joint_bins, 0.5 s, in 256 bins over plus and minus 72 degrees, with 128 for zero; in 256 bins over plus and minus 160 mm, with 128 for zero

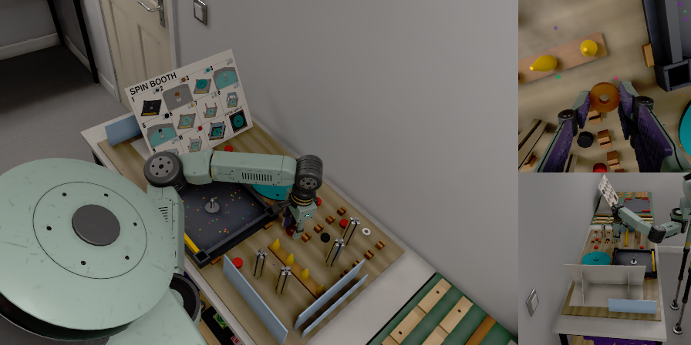R joints -65 103 77 110 73 98 150, 670 64 71, 0 1 -100, 30 95 1, 35. Torso joints 610. Base. Camera 108 -318 1023, 48 47 -74, 77 -63 9

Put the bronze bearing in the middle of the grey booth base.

118 135 128 129 120 125 68 55 128 128 128 128
